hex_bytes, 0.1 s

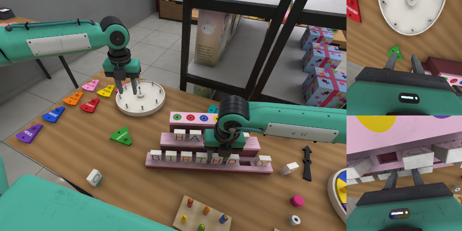R 148 514 279, 1 100 -1, 100 -1 -6, 42. L -169 405 492, -1 100 0, 100 1 -5, 42. Base. Camera 1390, 0 74 67, 100 0 0

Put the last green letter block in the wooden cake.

7F181E7858008008009EC74C7CA7FF8007FC7569EC800800800
